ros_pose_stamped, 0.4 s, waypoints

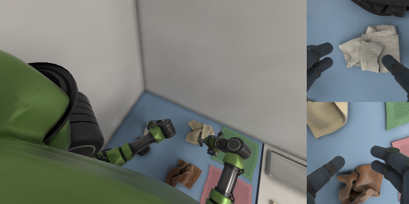R 381 -160 938, 1 0 -100, -17 -98 0, 36, tips 0 -27 145, 12 26 147, -12 26 147. L 323 150 900, 0 0 -100, 14 99 0, 69, tips 0 43 146, 12 -43 147, -12 -43 147. Base. Head 29 60. Camera 90 32 1757, 44 24 -86, 48 -88 0
right_pose: {position: {x: 0.3807, y: -0.1604, z: 0.9378}, orientation: {x: 0.996, y: -0.087, z: 0.004, w: 0.000}}
right_gripper: {position: 0.0363}
right_thumb: {thumb_x: 0.0000, thumb_y: -0.0273, thumb_z: 0.1454}
right_index: {index_x: 0.0115, index_y: 0.0261, index_z: 0.1466}
right_middle: {middle_x: -0.0115, middle_y: 0.0260, middle_z: 0.1465}
left_pose: {position: {x: 0.3232, y: 0.1500, z: 0.8995}, orientation: {x: 0.071, y: 0.997, z: 0.000, w: 0.000}}
left_gripper: {position: 0.0693}
left_thumb: {thumb_x: 0.0000, thumb_y: 0.0435, thumb_z: 0.1460}
left_index: {index_x: 0.0115, index_y: -0.0426, index_z: 0.1467}
left_middle: {middle_x: -0.0115, middle_y: -0.0432, middle_z: 0.1467}
base: {forward: 0.0000, left: 0.0000, turn_left: 0.000}
head: {pan: 0.501, tilt: 1.043}

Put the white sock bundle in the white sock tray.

right_pose: {position: {x: 0.3809, y: -0.1605, z: 0.9377}, orientation: {x: 0.996, y: -0.087, z: 0.004, w: 0.000}}
right_gripper: {position: 0.0359}
right_thumb: {thumb_x: 0.0000, thumb_y: -0.0271, thumb_z: 0.1453}
right_index: {index_x: 0.0115, index_y: 0.0262, index_z: 0.1466}
right_middle: {middle_x: -0.0115, middle_y: 0.0261, middle_z: 0.1466}
left_pose: {position: {x: 0.3282, y: 0.1565, z: 0.8951}, orientation: {x: 0.071, y: 0.997, z: 0.001, w: 0.000}}
left_gripper: {position: 0.0808}
left_thumb: {thumb_x: 0.0000, thumb_y: 0.0525, thumb_z: 0.1460}
left_index: {index_x: 0.0115, index_y: -0.0516, index_z: 0.1467}
left_middle: {middle_x: -0.0115, middle_y: -0.0512, middle_z: 0.1467}
base: {forward: -0.0001, left: 0.0000, turn_left: 0.000}
